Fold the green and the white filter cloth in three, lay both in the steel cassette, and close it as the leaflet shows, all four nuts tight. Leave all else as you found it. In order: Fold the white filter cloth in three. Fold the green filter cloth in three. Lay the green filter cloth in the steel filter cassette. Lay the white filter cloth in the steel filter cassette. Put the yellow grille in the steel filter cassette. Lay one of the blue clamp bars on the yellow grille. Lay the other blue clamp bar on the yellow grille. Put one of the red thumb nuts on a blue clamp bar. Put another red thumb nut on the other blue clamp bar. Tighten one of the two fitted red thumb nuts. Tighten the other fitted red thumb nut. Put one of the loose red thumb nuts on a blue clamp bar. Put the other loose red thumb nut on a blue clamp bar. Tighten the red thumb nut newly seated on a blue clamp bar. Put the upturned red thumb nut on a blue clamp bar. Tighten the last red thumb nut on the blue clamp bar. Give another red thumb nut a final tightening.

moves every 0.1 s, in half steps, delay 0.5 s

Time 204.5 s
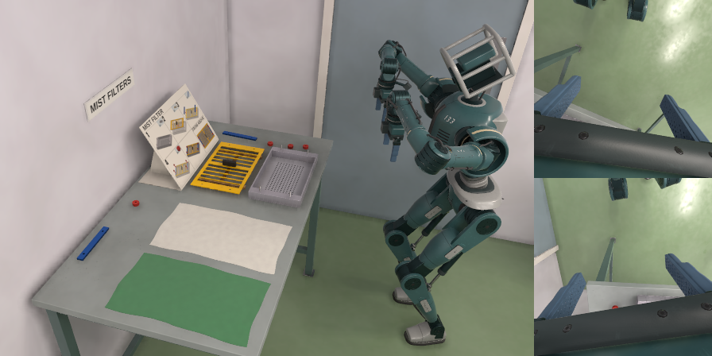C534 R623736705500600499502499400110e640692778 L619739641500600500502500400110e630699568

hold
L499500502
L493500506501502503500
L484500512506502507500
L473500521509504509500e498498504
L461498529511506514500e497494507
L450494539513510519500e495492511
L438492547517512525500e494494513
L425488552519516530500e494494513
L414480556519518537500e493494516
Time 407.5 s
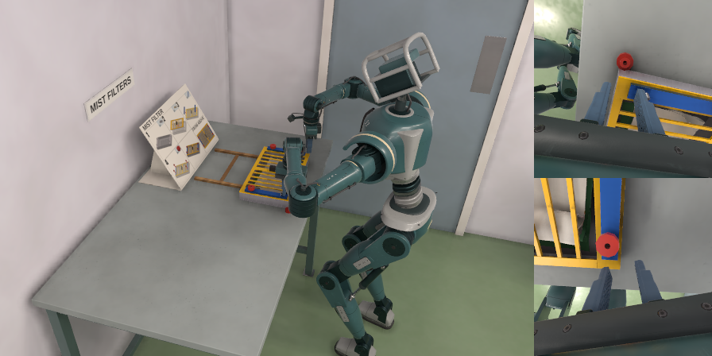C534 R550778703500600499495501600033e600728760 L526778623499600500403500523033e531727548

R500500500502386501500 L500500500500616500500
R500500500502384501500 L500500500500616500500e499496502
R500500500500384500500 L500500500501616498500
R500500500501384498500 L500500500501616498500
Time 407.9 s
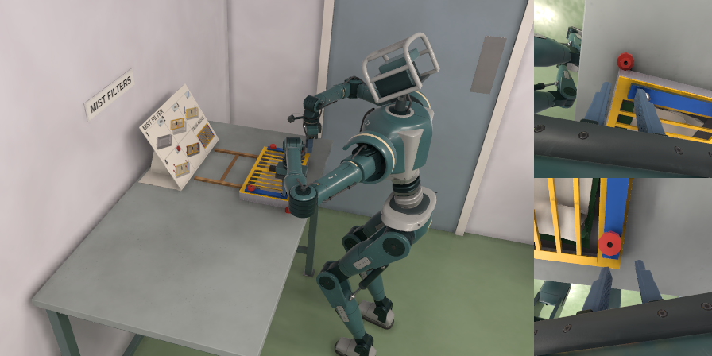C534 R550778703500600499481501598033e601728760 L526778623500600500406500533033e531727548

R500500500501384498500 L500502500501616498500
R499500497500384500500 L500500500500616500500
R499500497500386500500 L498500499500614500500
R500500500500384500500 L500500500501616498500
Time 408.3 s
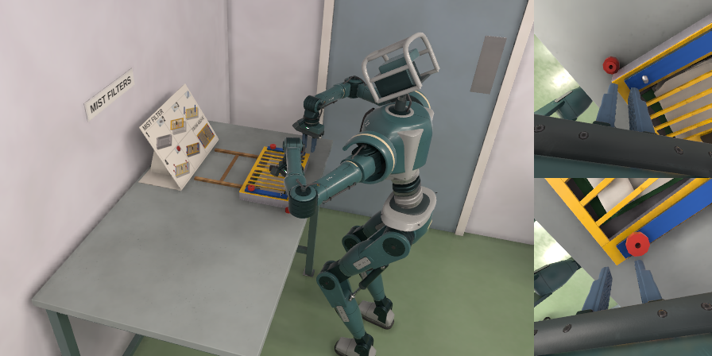C534 R550778703499600499415500552033e601727760 L526778623500600500461500592016e531727548

R499500497500384500500 L500500500501616498500e500496500
R499500497500384500500 L500500500501616498500
R500500500501384498500 L500500500501616498500
R500500500501384498500 L500500500501614498500
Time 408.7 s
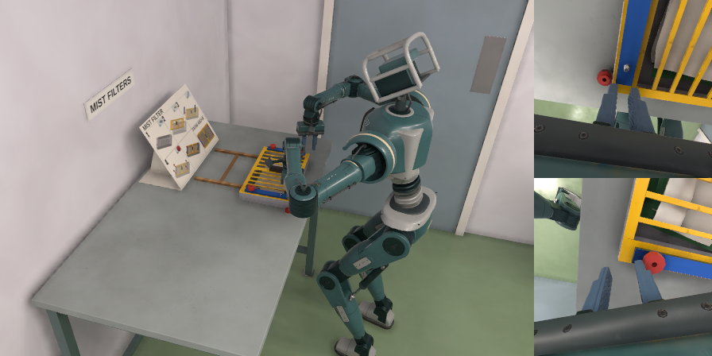C534 R550778703500600499404499472033e601727760 L526778623500600500542500591016e531728548

R500500500500384500500 L500500500501614498500
R500500500500384500500 L500500500500616500500
R500500500500392500500e498490499 L500500500500616500500e499496502
R500500500500434500500 L500500500501616498500
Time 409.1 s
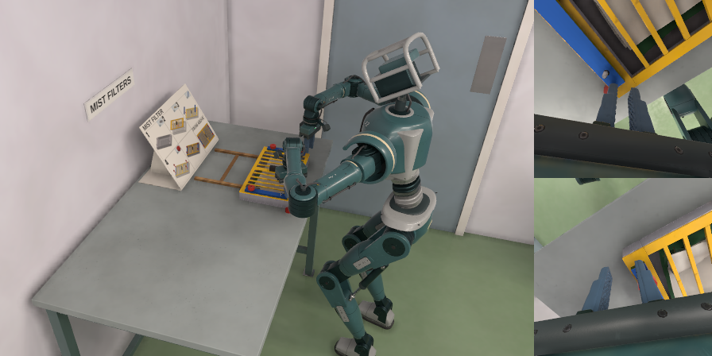C534 R550778703499600499456499410033e601727760 L526778623500600500596500530016e531727548

R500500500500484500483 L500500500501616498500
R500500500500544500500 L500500500501616498500
R500500500500586500500 L500500500500616500500
R500500500500608500500 L500500500500614500500
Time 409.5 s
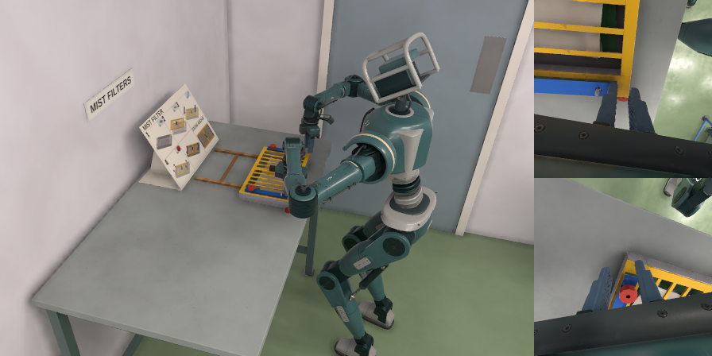C534 R550778703500600499538499407033e601726760 L526778623500600500586500449016e531728548

R500500500500614500500 L500500500499614497500e497494501
R500500500500616500500 L500500500499616497500
R500500500500616500500 L500500500501616498500
R500500500500614500500 L501500498501616498500
